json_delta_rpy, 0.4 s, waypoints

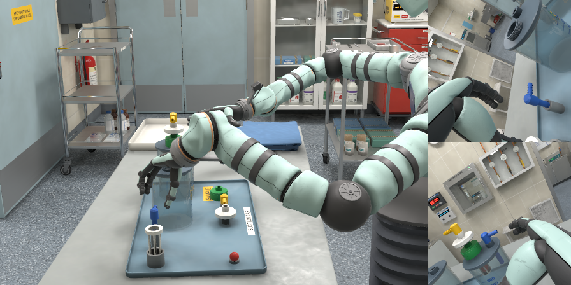R 623 -48 180, 10 96 -24, 99 -11 0, 81, tips 13 -31 89, 18 110 90, 3 110 91. L 631 376 145, 27 19 -94, -85 50 -15, 58, tips 12 -4 104, 18 -74 105, 4 -75 105. Base. Camera 222 1432 620, 25 -92 -30, -97 -25 -2

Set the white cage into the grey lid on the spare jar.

{"right": {"position": {"x": -0.1, "y": 0.2, "z": -0.1}, "thumb": {"thumb_x": 0.1, "thumb_y": -0.2, "thumb_z": -0.2}, "index": {"index_x": 0.0, "index_y": -0.1, "index_z": -0.1}}, "left": {"position": {"x": -3.0, "y": 27.2, "z": -36.5}, "rotation": {"roll": 5.4, "pitch": 6.2, "yaw": 2.3}, "thumb": {"thumb_x": 0.0, "thumb_y": -0.4, "thumb_z": 0.0}, "index": {"index_x": 0.6, "index_y": -0.2, "index_z": -0.1}, "middle": {"middle_x": 0.1, "middle_y": 0.0, "middle_z": 0.0}}, "base": {"forward": 0.0, "left": -0.1, "turn_left": 0.0}}
